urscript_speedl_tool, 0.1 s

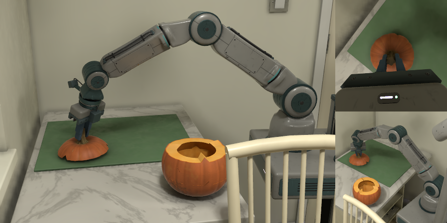R -280 515 1237, -29 94 21, 57 -1 82, 22. Base. Camera 588, 0 33 94, 100 0 0

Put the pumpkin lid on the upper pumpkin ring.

speedl(in_tool([0.039, -0.001, -0.101, 0.00, 0.00, 0.00]), a=5)
rq_move(226)
set_base([0.000, 0.000, 0.00])
